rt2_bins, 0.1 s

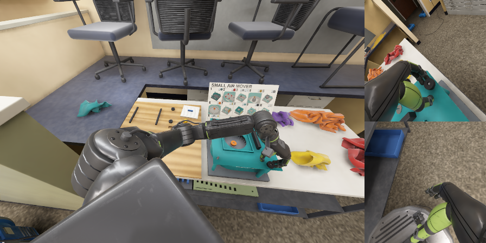R 142 -260 500, 16 70 -69, 54 -65 -53, 96, tips 15 -12 123, 21 106 124, 4 106 125, -13 107 122, -28 104 102. L 515 9 918, 1 -1 -100, -50 87 -1, 35, tips 15 -23 124, 24 -75 126, 6 -71 125, -10 -40 66, -22 -40 59. Base. Head 50 47. Camera 74 61 1425, 44 53 -73, 77 -64 0

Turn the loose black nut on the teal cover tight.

0 128 128 128 128 128 128 0 128 128 128 128 128 128 128 128 128 128 128 128 128 128 128 128 120 128 128 127 131 168 128 128 128 128 129 128 128 128 128 128 128 128 129 129 129 128 128 128 128 128
